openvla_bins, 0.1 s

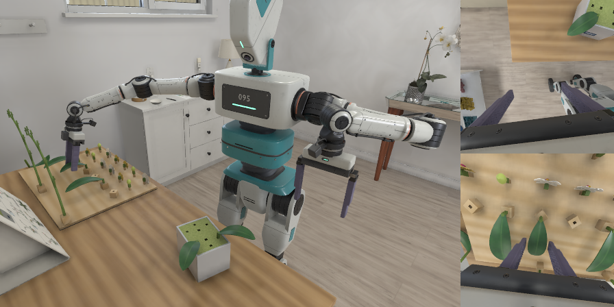R -713 54 1330, -20 95 25, 71 32 -63, 58. L 259 144 859, -2 90 43, -81 -27 52, 128. Base. Camera 713, 2 -90 -43

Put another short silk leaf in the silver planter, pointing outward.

128 128 128 128 128 128 116 128 128 128 128 128 128 255 128 128 128
